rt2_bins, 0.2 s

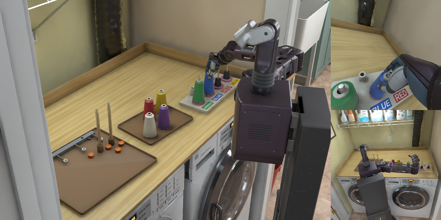R 264 -635 121, 32 9 -94, 37 -93 4, 17, tips 12 18 104, 12 59 105, 5 38 52, -8 36 47, -18 35 43. Base. Camera 107 1213 1054, 16 -84 -52, -98 -19 0

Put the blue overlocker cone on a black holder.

0 128 128 128 128 128 128 247 127 123 130 128 133 129 128 128 128 128 128 128 128 128 128 128 128 128
